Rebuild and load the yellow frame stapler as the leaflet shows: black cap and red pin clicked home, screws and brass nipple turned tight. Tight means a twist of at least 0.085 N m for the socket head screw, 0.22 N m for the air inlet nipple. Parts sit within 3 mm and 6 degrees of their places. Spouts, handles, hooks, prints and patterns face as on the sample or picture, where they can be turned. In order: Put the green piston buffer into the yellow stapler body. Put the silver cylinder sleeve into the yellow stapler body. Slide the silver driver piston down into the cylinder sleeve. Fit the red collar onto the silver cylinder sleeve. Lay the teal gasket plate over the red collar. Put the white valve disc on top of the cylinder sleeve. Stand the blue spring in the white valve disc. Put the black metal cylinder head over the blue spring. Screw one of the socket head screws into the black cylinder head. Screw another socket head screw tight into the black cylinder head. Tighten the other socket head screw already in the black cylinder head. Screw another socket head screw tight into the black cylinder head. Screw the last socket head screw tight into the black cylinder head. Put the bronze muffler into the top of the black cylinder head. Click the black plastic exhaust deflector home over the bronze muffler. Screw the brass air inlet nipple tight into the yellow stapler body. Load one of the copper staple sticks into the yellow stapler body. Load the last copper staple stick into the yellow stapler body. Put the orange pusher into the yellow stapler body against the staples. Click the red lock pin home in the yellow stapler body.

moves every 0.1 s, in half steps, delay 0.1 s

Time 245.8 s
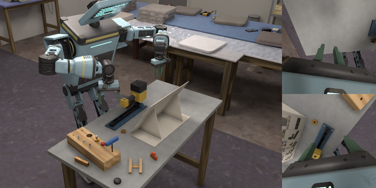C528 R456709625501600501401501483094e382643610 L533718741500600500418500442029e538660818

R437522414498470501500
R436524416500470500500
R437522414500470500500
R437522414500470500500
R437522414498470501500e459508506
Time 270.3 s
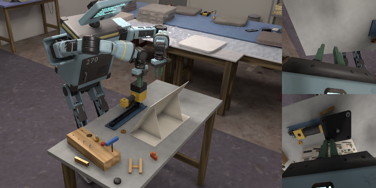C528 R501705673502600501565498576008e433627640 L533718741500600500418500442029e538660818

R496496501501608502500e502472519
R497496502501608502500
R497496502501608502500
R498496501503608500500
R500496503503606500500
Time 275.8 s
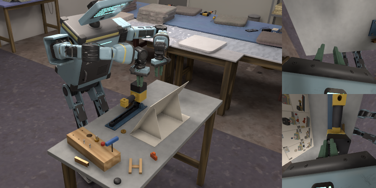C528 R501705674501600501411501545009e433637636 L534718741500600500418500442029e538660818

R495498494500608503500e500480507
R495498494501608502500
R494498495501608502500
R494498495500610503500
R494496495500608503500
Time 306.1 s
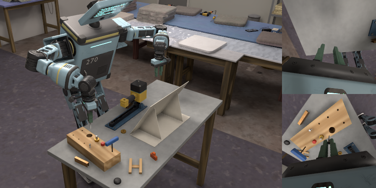C528 R438711584501600499451501587009e367639611 L533718741500600500418500442029e538660818

R532484561501462502500
R532482561501462502500
R534482562502460499500e520482503
R532484561502460499500
R532484561500462500500
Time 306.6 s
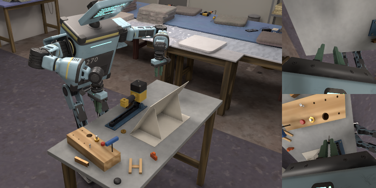C528 R447706601500600500423500564009e371635611 L533718741500600500418500442029e538660818

R532482561500462500500
R532482561500462500500
R532482561500462500500
R532482561500462500500
R532484561502462499500e538484507
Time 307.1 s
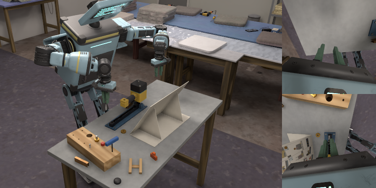C528 R455702618500600499405501532009e378632612 L533718741500600500418500442029e538660818

R532484561502462499500e537482509
R533482560500462500500
R532484561500462500500
R532484561500462500500
R532482561500462500500
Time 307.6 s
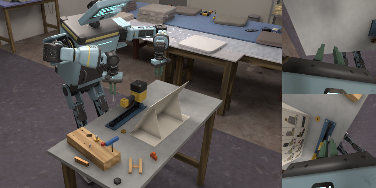C528 R464697635501600500400501496009e389628614 L533718741500600500418500442029e538660818

R532482561502460499500
R532482561502460499500e546484520
R532484561500462500500e547482522
R532482561500462500500
R532482561500462500500
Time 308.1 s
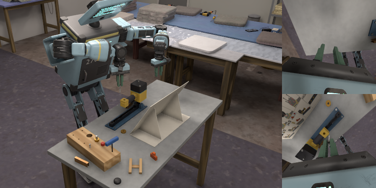C528 R472692652501600500409501460009e401625619 L533718741500600500418500442029e538660818

R532484561500462500500
R532482561500462500500
R532482561500462500500
R532484561500462500500
R532488561502462499500e547494535
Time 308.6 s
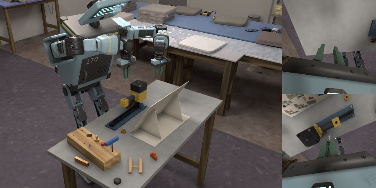C528 R481687669501600500429501429009e415624626 L533718741500600500418500442029e538660818

R529494558502464499500
R526502551500468500500
R519510535500478500500
R509518518500488500500
R504516505
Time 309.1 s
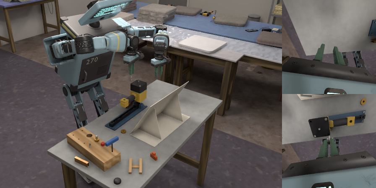C528 R487688682500600501451501413009e426624634 L533718741500600500418500442029e538660818

R500508500
hold
hold
hold
hold
R498508501503500498500
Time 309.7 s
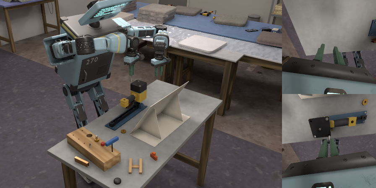C528 R488689682501600501452501412009e427626634 L533718741500600500418500442029e538660818

R498516501505500496500
R499518498
R502514499
R500512500
R500510500
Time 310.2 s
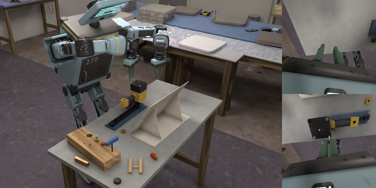C528 R487693683502600503452504412009e426628633 L533718741500600500418500442029e538660818

R500506500
hold
hold
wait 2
R500510500
R500522500
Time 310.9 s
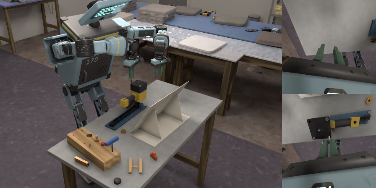C528 R487694683502600503452504412009e426628633 L533718741500600500418500442029e538660818

R500532500
R500534500
R500530500
R500524500
R500518500
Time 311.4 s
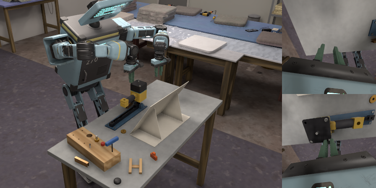C528 R487702683502600503452504412009e428633632 L533718741500600500418500442029e538660818

R500512500e501498502
R500506500
R497502502500500500504
hold
hold
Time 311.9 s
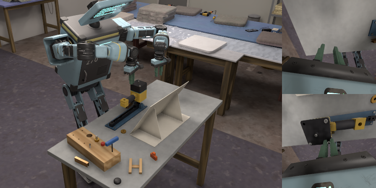C528 R488704682503600503452504412009e428633632 L533718741500600500418500442029e538660818

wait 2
R497502502501544502490
R497502502501588504500
R497502502501604504500
R498502501501604504500e504480512
R498502501502606503500
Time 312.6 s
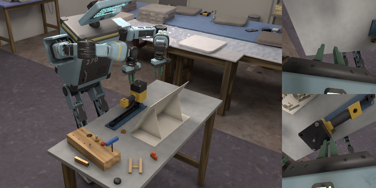C528 R488704682503600502415503447009e428631633 L533718741500600500418500442029e538660818

R498502501502606503500e502476513
R497500500500606503500
R497500500500606503500
R497500500500604503500
R498500501501604502500e502476516
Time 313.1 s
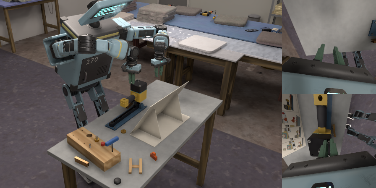C528 R488705682502600500409501542009e429625637 L533718741500600500418500442029e538660818

R497498502501606502500
R497498502501606502500e499470518
R497498502503604500500
R497496502503604500500
R497496502503604500500e499466526
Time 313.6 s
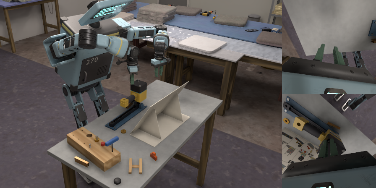C528 R488705682501600500486500599009e429618642 L533718741500600500418500442029e538660818

R497494502501606502500
R498494504501606502500
R498494504503604500500
R496492505503604500500
R496492505503606500500
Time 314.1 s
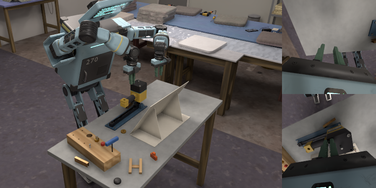C528 R488705682501600500575499567009e430610649 L533718741500600500418500442029e538660818

R498492507503606500500e501464544
R499490506503604500500
R499490506501602502500e500480530
R499490506501596502500e499486521
R499490506502562499500e497488515
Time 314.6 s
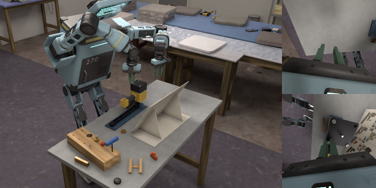C528 R488705682501600500597499474009e430602659 L533718741500600500418500442029e538660818

R500488507502524499500
hold
hold
R499490506500454500510e494526449
R499490506500412500506e492548420
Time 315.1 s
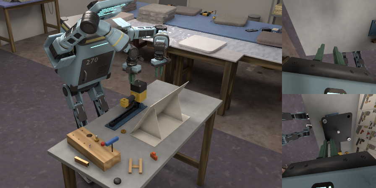C528 R488705682501600500585499448008e430601661 L533718741500600500418500442029e538660818

R499496498500398500500e494546436
R500504497500396500500
R502500499500396500500
R500500500500396500500
R500502500500396500500
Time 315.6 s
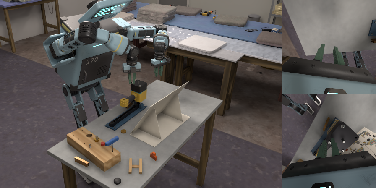C528 R488704682501600500593499536014e429612646 L533718741500600500418500442029e538660818

R500502500500398500500
R500502500499398498500e501522484
R500500500499398498500
R500500500500398500500
R499502498498396501500
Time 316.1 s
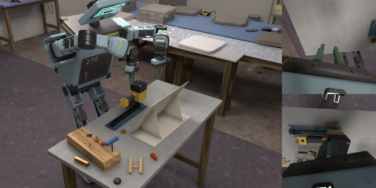C528 R488704682501600500523499597014e429620640 L533718741500600500418500442029e538660818

R500502497499396498500
R500502500500398500500e498520487
R500502500500398500500
R500500500497396500500
R500500500500396500500
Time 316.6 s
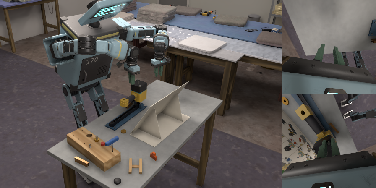C528 R488704682501600501433500574014e429627636 L533718741500600500418500442029e538660818

R500500500500396500500e500516493
R500500500500398500500
R500498500497396500500
R500500500498396501500
R500502500500396500500
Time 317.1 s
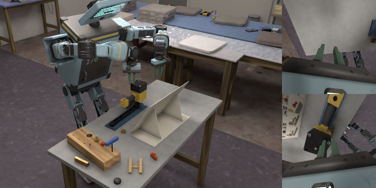C528 R488704682501600500401501486014e429632633 L533718741500600500418500442029e538660818

R500502500500398500500e499512496
R498500501500398500500
R500498500500396500500
R500502500500396500500
R500500500499398498500e500510497
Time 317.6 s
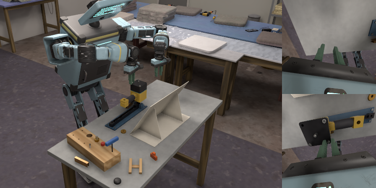C528 R488704682501600501456501410014e429637632 L533718741500600500418500442029e538660818

R500500500497404500500
R500500500498440501500
R500500500500478500500
hold
hold
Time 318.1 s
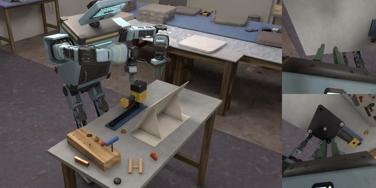C528 R488704682501600500521500402014e429639631 L533718741500600500418500442029e538660818

R500500500500544500485
R500500500501588502500e501486504
R500500500501604502500
R500500497500604500500
R500500497500604500500
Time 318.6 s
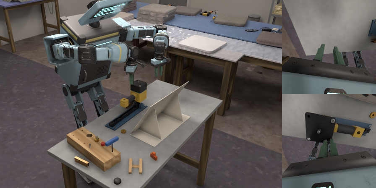C528 R488704682501600501470501405009e429637632 L533718741500600500418500442029e538660818

R500500497500602500500e499480506
R500498497500602500500
R499498496500604500500
R499498496500604500500
R499498496500604500500e498476507
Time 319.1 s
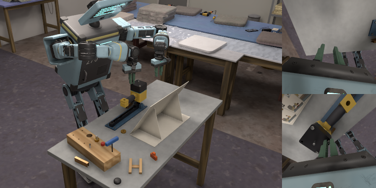C528 R488704683501600501404501471008e429633633 L533718741500600500418500442029e538660818

R498498494500604500500
R496498495500604500500
R496498495498604501500
R496498495500604503500
R495498496501604502500e497472510
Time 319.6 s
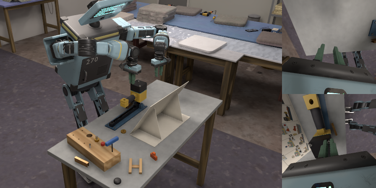C528 R488705683501600501422501563008e429628635 L534718741500600500418500442029e538660818

R495498496501602502500
R493498498500602503500
R493498498500604503500
R494496499501604502500e500468520
R494496499501602502500
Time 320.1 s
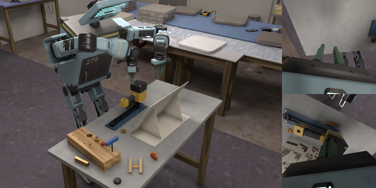C528 R488705682502600501508499600008e429622638 L534718741500600500418500442029e538660818

R494496502501602502500
R494496502501604502500
R494496502501604502500
R495496504501602502500
R495496504503602500500
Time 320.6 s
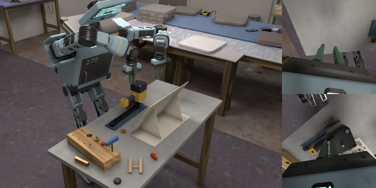C528 R488705682501600500587499549008e429614644 L533718741500600500418500442029e538660818

R498496504503604500500e501468532
R498496504503604500500
R499494506503596500500
R499494506503560500500
R501494504
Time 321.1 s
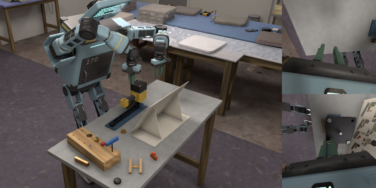C528 R488705682501600500591499458008e430607652 L533718741500600500418500442029e538660818

hold
hold
R501494504500456500510
R501496504500410500506
R500496503500394500500
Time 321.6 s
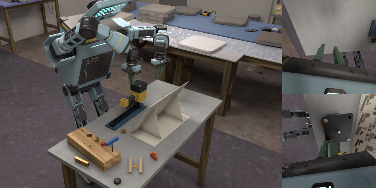C528 R488705682501600500592499460011e430607652 L533718741500600500418500442029e538660818

R499500498500394500500
R499502498500394500500
R500502500498394501500
R500500500498396501500e499526478
R500500500500396500500
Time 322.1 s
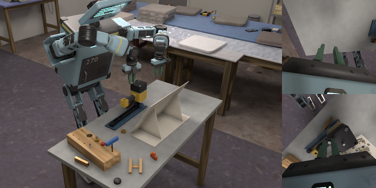C528 R488704682501600500583499556014e429616643 L533718741500600500418500442029e538660818

R500500500500394500500
R500500500499394498500e497522482
R500500500499396498500
R500500500500396500500
R500500500500394500500
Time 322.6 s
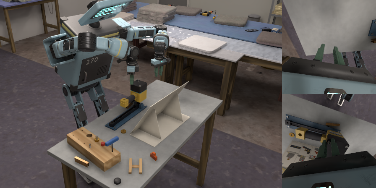C528 R488704682501600500499500600014e429623638 L533718741500600500418500442029e538660818

R500502500500394500500e500520490
R500502500498394501500
R500500500499396498500
R498502501500396500500
R499500498500394500500
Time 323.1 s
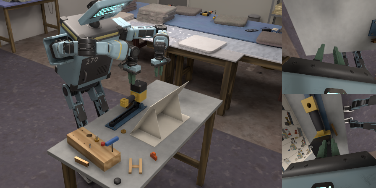C528 R488704682501600501416500554014e429629635 L533718741500600500418500442029e538660818

R502500499500394500500e501516494
R500500500500396500500
R498498501499396498500
R500500500499394498500
R500502500498394501500e500510497
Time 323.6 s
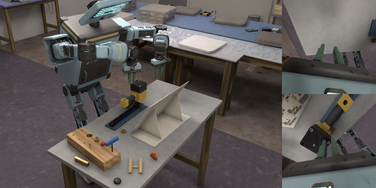C528 R488704682501600501409501459014e429634632 L533718741500600500418500442029e538660818

R500500500498394501500
R500500500500394500500
R500502500500396500500
R500500500499394498500e500510497
R500500500499402498500
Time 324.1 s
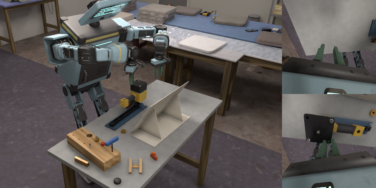C528 R488704682501600501485501401014e429639631 L533718741500600500418500442029e538660818

R500500500500438500500
hold
hold
hold
R500500500500544500485
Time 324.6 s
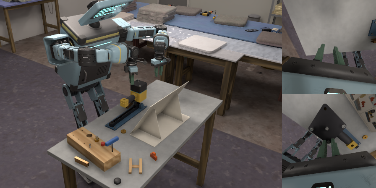C528 R488704682501600501531501405014e429640631 L533718741500600500418500442029e538660818

R500498500500588500500e502486506
R500498500500604500500
R502498499500604500500
R500498497500606500500e502484506
R500498497500606500500
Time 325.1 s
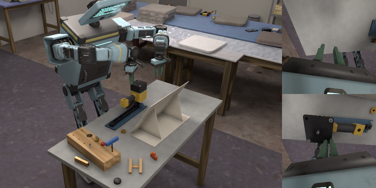C528 R488704682501600501462501408008e429638632 L533718741500600500418500442029e538660818

R500498497500606500500
R499498496500606500500e498482504
R499498496500606500500
R499498496500606500500e498476507
R498498494500606500500
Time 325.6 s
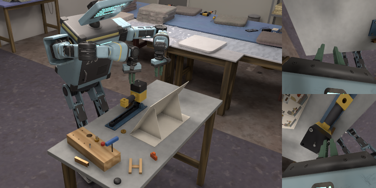C528 R488705683501600501402501482008e429633633 L533718741500600500418500442029e538660818

R496498495500606500500
R496498495500604500500
R496498495501606502500e497472510
R495496496501606502500
R495496496500606503500
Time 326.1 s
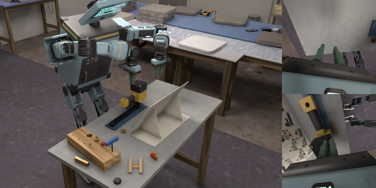C528 R488705683502600501431500573008e429628635 L534718741500600500418500442029e538660818

R495496496500604503500
R493496498500604503500
R494496499501606502500e499472516
R494496499501606502500
R493496500501606502500
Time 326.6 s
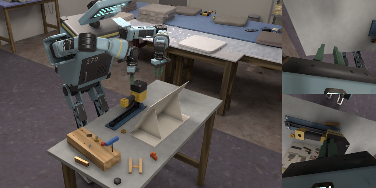C528 R488705682502600500523499597008e429622639 L534719741500600500418500442029e538660818

R494496502501606502500e500468523
R494496502501604502500
R495496504503604500500
R495496504503606500500
R496494505503606500500
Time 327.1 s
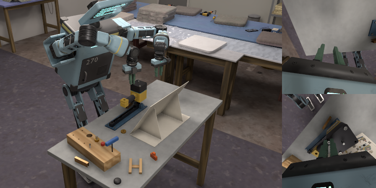C528 R488705682501600500594499534008e429614644 L533718741500600500418500442029e538660818

R498494504503604500500e502466536
R499494506503598500500
R499494506501562502500
hold
R501494504
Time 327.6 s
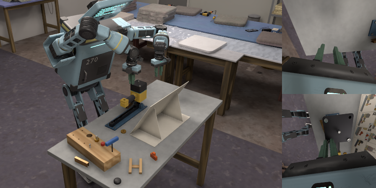C528 R487705681501600500587499451008e430607652 L533718741500600500418500442029e538660818

R501494504502500499500
hold
hold
R501494504502454499510
R501494504500410500506
R500498500500394500500
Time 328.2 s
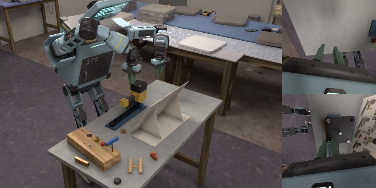C528 R488704682501600500595499470018e430607651 L533718741500600500418500442029e538660818

R500502497500394500500
R500502497500394500500
R500500500499394498500
R498500501499394498500
R498502501498394501500e502522486
